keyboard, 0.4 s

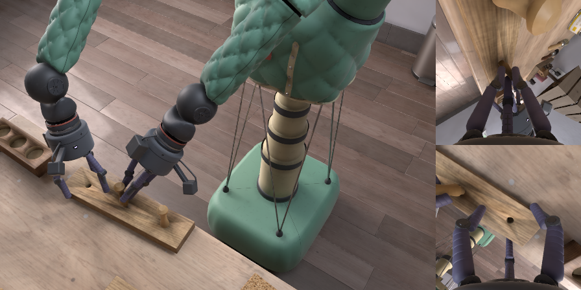R -277 740 542, 17 95 -28, -84 0 -54, 84. L -185 704 497, -61 73 -30, 4 -35 -94, 15. Camera 1642, 0 75 67, 100 0 0

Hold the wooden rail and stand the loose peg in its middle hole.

R> x22 L> f4 x15
